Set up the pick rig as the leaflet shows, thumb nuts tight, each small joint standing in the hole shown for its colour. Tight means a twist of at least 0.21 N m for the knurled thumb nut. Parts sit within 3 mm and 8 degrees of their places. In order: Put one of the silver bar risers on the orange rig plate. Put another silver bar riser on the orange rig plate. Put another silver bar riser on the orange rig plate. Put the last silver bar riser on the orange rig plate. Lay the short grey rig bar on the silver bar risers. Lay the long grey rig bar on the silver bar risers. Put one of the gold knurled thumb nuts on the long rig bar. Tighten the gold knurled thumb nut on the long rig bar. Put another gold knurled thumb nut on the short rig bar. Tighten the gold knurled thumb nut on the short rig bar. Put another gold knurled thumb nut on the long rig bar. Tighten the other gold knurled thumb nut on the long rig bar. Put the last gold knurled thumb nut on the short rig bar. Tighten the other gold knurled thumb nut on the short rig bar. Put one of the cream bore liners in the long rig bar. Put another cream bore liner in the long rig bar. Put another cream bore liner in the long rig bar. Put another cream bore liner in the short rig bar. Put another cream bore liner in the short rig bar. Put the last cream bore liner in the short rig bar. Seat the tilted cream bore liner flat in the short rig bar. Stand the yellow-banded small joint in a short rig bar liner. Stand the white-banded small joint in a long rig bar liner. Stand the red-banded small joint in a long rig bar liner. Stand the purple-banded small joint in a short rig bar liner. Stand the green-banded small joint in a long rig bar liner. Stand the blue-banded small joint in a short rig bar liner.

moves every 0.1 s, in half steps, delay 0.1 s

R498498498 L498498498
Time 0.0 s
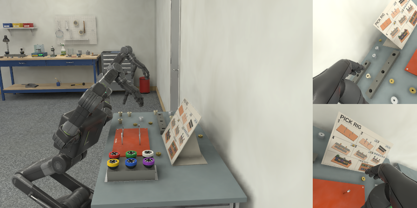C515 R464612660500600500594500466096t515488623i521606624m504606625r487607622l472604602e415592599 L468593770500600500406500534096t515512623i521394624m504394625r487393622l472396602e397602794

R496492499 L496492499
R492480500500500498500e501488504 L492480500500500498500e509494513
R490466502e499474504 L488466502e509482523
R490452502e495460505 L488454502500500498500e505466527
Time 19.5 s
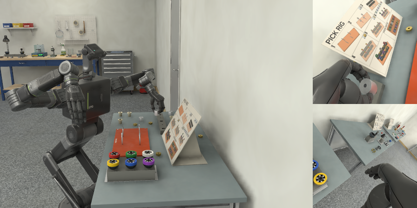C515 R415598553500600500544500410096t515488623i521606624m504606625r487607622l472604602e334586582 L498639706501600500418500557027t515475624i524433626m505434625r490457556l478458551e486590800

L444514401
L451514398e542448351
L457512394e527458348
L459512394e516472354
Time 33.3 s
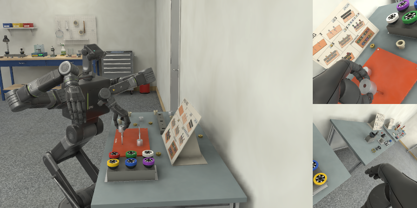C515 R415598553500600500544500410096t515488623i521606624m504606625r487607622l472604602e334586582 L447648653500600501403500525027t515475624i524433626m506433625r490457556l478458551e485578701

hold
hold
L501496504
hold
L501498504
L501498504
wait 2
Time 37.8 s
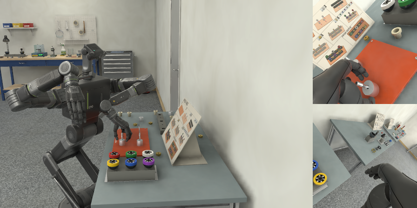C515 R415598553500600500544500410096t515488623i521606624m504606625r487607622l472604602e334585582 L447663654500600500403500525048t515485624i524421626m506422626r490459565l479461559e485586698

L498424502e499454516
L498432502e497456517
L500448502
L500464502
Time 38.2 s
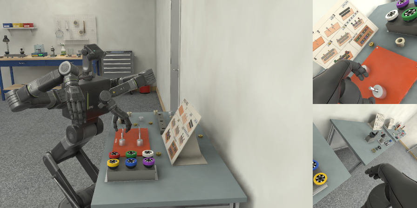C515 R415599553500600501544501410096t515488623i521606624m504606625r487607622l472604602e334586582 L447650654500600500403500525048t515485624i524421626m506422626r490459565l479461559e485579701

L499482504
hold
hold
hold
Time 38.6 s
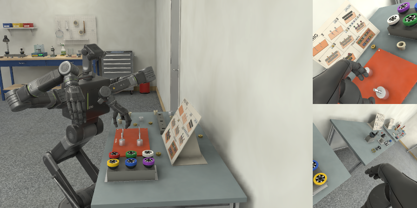C515 R415598553500600500544500410096t515488623i521606624m504606625r487607622l472604602e334586582 L447645654500600500403500525048t515485624i524421626m506422626r490459565l479461559e485576703

B497500504
B489500516
B477499534
B466497551
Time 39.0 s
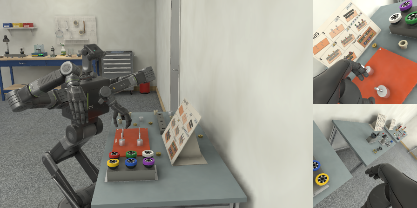C515 R419599556500600501548501412096t515488623i521606624m504606625r487607622l472604602e336586583 L446646658500600500402500521048t515485624i524421626m506422626r490459565l479461559e482576710

B458496562
B455495567
B454495568
B458496564
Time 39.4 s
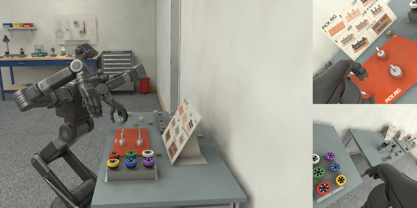C515 R428598573500600500561500421096t515488623i521606624m504606625r487607622l472604602e342586584 L439645678500600500400500505048t515485624i524421626m506422626r490459565l479461559e469576729

B465497553
B475498538
B487499519
hold
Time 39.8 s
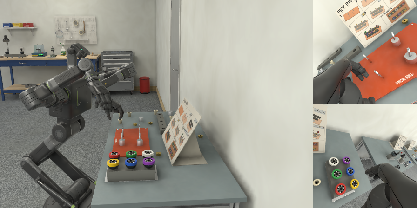C515 R435598587500600500572500430096t515488623i521606624m504606625r487607622l472604602e349586587 L431645693501600500400501491048t515485624i524421626m506422626r490459565l479461559e452576750

hold
hold
hold
hold
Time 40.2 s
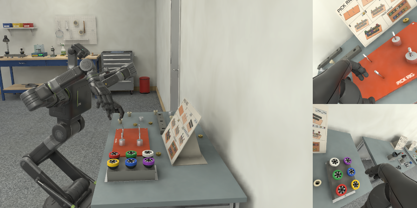C515 R436599587500600500572501430096t515488623i521606624m504606625r487607622l472604602e350586587 L432645692500600500400500491048t515485624i524421626m506422626r490459565l479461559e451576751

hold
hold
hold
L500498502
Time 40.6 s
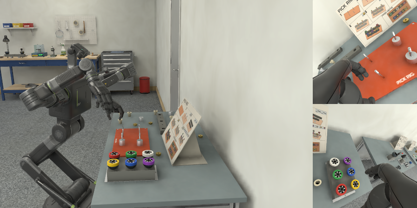C515 R436598587500600500572500430096t515488623i521606624m504606625r487607622l472604602e350586587 L431645692500600500400500491048t515485624i524421626m506422626r490459565l479461559e451576751

hold
L501498506t500503500i500497499m500497499
L507500513
L515502524i500498500m500497500
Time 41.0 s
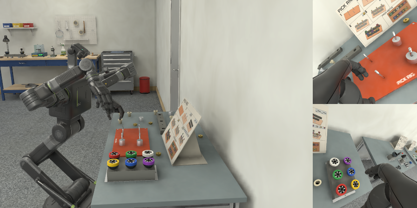C515 R436598587500600500572500430096t515488623i521606624m504606625r487607622l472604602e350586587 L432645693500600500400500491051t515486624i524420625m506420625r490459565l479461559e451576752

L531504541
L545504560
L558508578
L567508589
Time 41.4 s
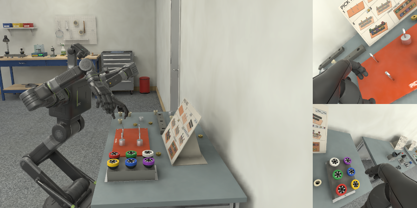C515 R436598587500600500572500430096t515488623i521606624m504606625r487607622l472604602e350586587 L439646702500600500400500491054t515488624i524419626m506418625r490459565l479461559e453577762

L572510594e501510626
L572508594e488508627
L571508592e480514626
L570510594e471524622
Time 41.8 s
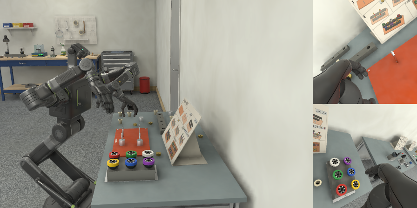C515 R436598587500600500572500430096t515488623i521606624m504606625r487607622l472604602e350586587 L456649723500600500400500491054t515488624i524419626m506418625r490459565l479461559e453580795

L570510594e462524616
L572510594e454522609
L574508593
L571508592
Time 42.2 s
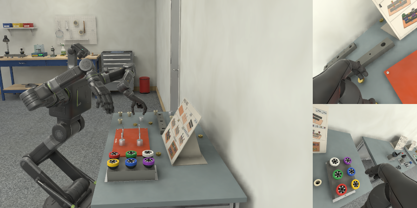C515 R436598587500600500572500430096t515488623i521606624m504606625r487607622l472604602e350586587 L469651740500600500400500491054t515488624i524419626m506418625r490459565l479461559e446584813

L570512594
L572510594
L574508593e452524556
L571508592e456518547
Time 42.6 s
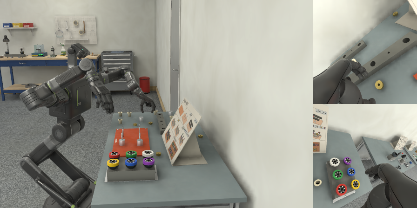C515 R436598587500600500572500430096t515488623i521606624m504606625r487607622l472604602e349586587 L484653759500600500400500491054t515488624i524419626m506418625r490459565l479461559e435591830

L569508592e462518536
L569510592e469516529
L571508592e478512521
L571508592e484510513
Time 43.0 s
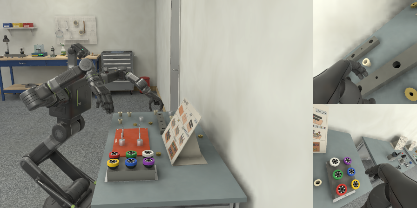C515 R436598587500600500572500430096t515488623i521606624m504606625r487607622l472604602e350586587 L501656780500600500400500491054t515488624i524419626m506418625r490459565l479461559e426595839

L571510592e491508508
L571510590
L571510590
L568508586
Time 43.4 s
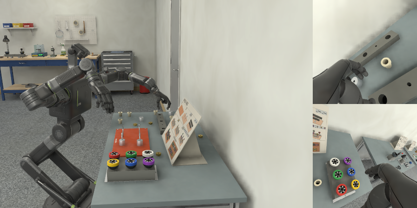C515 R436598587500600500572500430096t515488623i521606624m504606625r487607622l472604602e350586587 L516659800500600499400500491054t515488624i524419626m506418625r490459565l479461559e426596839

L558506574
L547504560
L533502540
L519500523
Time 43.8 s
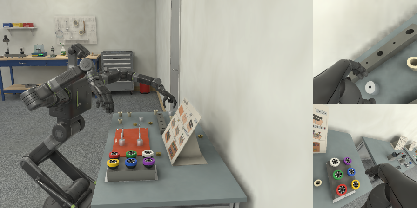C515 R436598587500600500572500430096t515488623i521606624m504606625r487607622l472604602e350586587 L526660812500600499400500491054t515488624i524419626m506418625r490459565l479461559e428597838

L506498511
hold
hold
hold
hold
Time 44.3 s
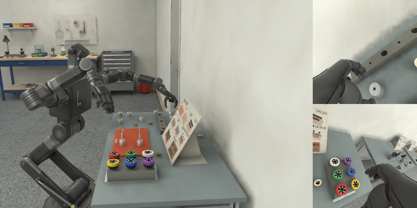C515 R436598587500600500572500430096t515488623i521606624m504606625r487607622l472604602e350586587 L527660814500600500400500491054t515488624i524419626m506418625r490459565l479461559e429598837

hold
L498496498
L497496496
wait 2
L498504500
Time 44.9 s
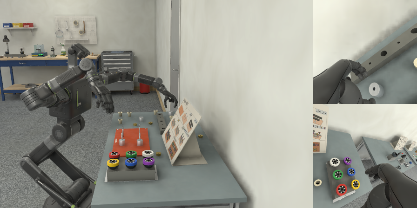C515 R436598587500600500572500430096t515488623i521606624m504606625r487607622l472604602e350586587 L527660814500600500400500491054t515488624i524419626m506418625r490459565l479461559e429598837

L498512500
L500524498e507502495
L500534498e511500492
L500540498e511506492
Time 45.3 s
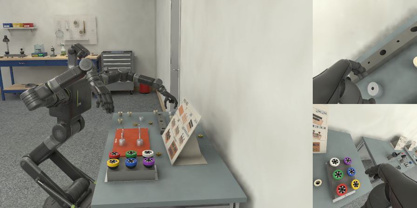C515 R436598587500600500572500430096t515488623i521606624m504606625r487607622l472604602e350586587 L527663813500600500400500491054t515488624i524419626m506418625r490459565l479461559e430598836

L498540500t500496500i500503500m500503500
L498528500t500491500i500508500m500509500
L498516500t500488500i500512500m500512500
L498506500t500489500i500513500m500512500
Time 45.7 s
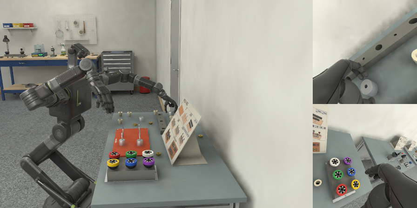C515 R436598587500600500572500430096t515488623i521606624m504606625r487607622l472604602e350586587 L528671813500600500400500491048t515484624i524422626m506421625r490459565l479461559e431600835

Lt500490500i500506500
Lt500502500m500505500
Lt501497499i499505499m500502499
Lt501488497i499509498m500506498r500500498l500500498
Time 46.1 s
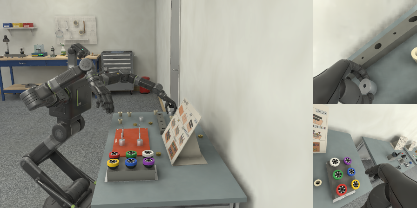C515 R436598587500600500572500430096t515488623i521606624m504606625r487607622l472604602e349586587 L528672813500600500400500491030t515476625i524431626m506431626r490459565l479461559e432600835

Lt502477494i498512497m500508496r500500497l501500497
L498494500t502476493m499509496
L498486500502502502500t502476493i498513496m499510496r500500497l501499497
L498472498r500500497
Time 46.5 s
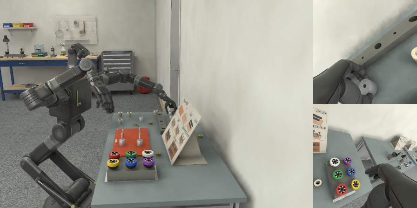C515 R436598587500600500572500430096t515488623i521606624m504606625r487607622l472604602e350586587 L527672813500600500400500491028t515475624i524432626m506433625r490459563l479461556e432600835

L499450496500500500500i499514496l500500498
L495428495t503477493r500500497l500500498
L491406484
L484396469r500499497l500499498e489470508
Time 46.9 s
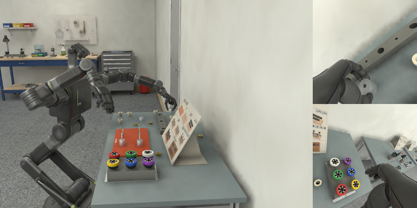C515 R436598587500600500572500430096t515488623i521606624m504606625r487607622l472604602e349586587 L527663813500600500400500491027t514475624i525433626m506433625r490459560l479460554e430598836

L473406444e490470502
L462424424e496474499
L455450407m500510497r499499499l500499499e499478496
L451474400e510480488
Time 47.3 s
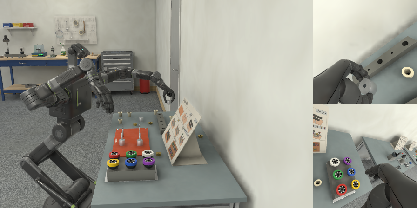C515 R436598587500600500572500430096t515488623i521606624m504606625r487607622l472604602e350586587 L522645802500600500400500491027t514475624i525433626m506433625r490459557l479459552e428592837

L449492396
L448500394
L448504392
L448504394e531478463
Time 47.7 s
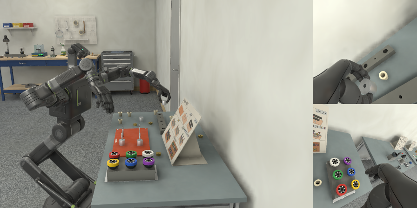C515 R436598587500600500572500430096t515488623i521606624m504606625r487607622l472604602e350586587 L512642781500600500400500491027t514475624i525433626m506434625r490458557l478459551e431589834

L448504394
L449502396
L449504396
L448504394e542478435
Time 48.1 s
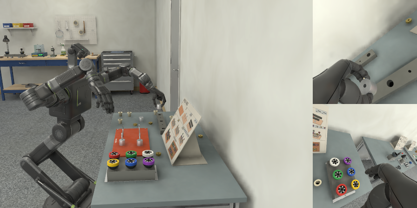C515 R436598587500600500572500430096t515488623i521606624m504606625r487607622l472604602e350586587 L502643759500600500400500491027t514475624i525433626m506434625r490458557l478459551e438585825

L449504396e542476424
L449502396e541478417
L448504394e539484411
L449506398e535488407
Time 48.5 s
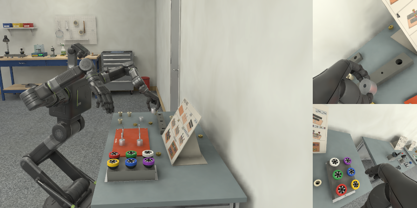C515 R436598587500600500572500430096t515488623i521606624m504606625r487607622l472604602e350586587 L491645734500600500400500491027t514475624i525433626m506434625r490458557l478459551e449580806

L449504396e530486402
L449504398
L449502396500502500500
L450504400
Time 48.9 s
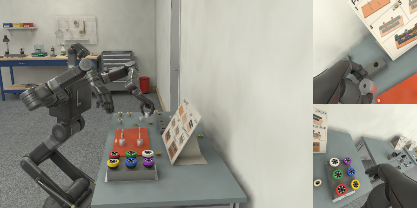C515 R436598587500600500572500430096t515488623i521606624m504606625r487607622l472604602e349585587 L480646712500600501400500491027t514475624i525433626m506434625r490458557l478459551e454578784

L456502413t504477493i497514496r500499499e503496404
L463502428
L474500450
L484500471498500500500
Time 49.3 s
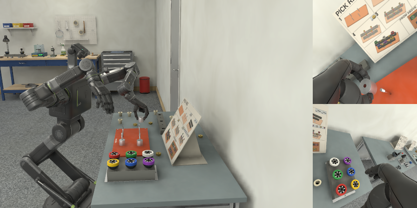C515 R436598587500600500572500430096t515488623i521606624m504606625r487607622l472604602e350586587 L472647694500600501400500492027t516475624i524433626m506434625r490457556l478458551e455578768

L492498489
hold
hold
hold
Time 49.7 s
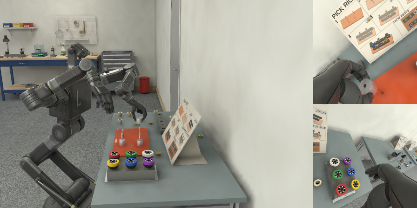C515 R436598587500600500572500430096t515488623i521606624m504606625r487607622l472604602e350586587 L471647692499600500400499492027t516475624i524433626m506434625r490457556l478458551e455579766

hold
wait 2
L501498504
hold
hold
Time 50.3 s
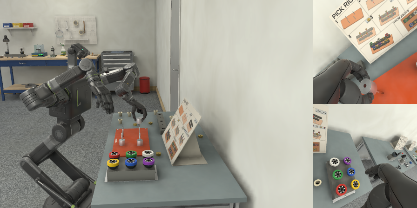C515 R436598587500600500572500430096t515488623i521606624m504606625r487607622l472604602e350586587 L471647692499600500400499492027t516475624i524433626m506434625r490457556l478458551e455579766

hold
L498500502
L497504505
L497508505500500498500t501477493m500509497
L498508502
L498506502
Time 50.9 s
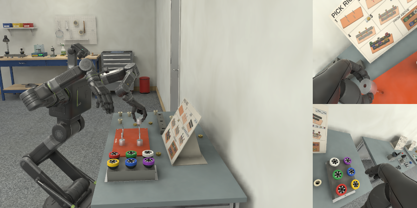C515 R436598587500600500572500430096t515488623i521606624m504606625r487607622l472604602e350586587 L471649692500600500400500492027t516475624i524433626m506434625r490457556l478458551e455579766

L498506502
L498506502
L498508502
hold
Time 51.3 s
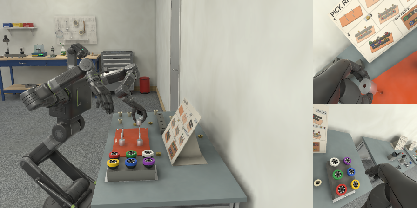C515 R436598587500600500572500430096t515488623i521606624m504606625r487607622l472604602e350586587 L471651692500600500400500492027t514475624i524433626m506434625r490457556l478458551e455581766

L498502502
L498498502
hold
hold
L498506502
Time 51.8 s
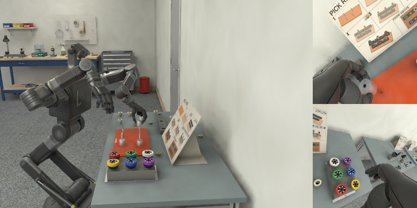C515 R436598587500600500572500430096t515488623i521606624m504606625r487607622l472604602e350586587 L471651692500600500400500492027t514475624i524433626m506434625r490457556l478458551e455581766

L498516502
L498536502
L498550502e504522487
L498558502
